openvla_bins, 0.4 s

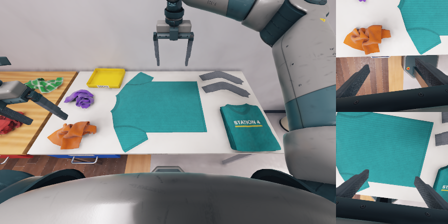R 22 -245 555, 0 54 84, 100 0 0, 128. L -485 26 445, 4 55 83, 99 -14 4, 128. Base. Head 0 57. Camera 1516, 0 -54 -84

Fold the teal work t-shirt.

128 128 128 128 128 128 255 139 141 149 125 128 116 255 128 128 128 128 128
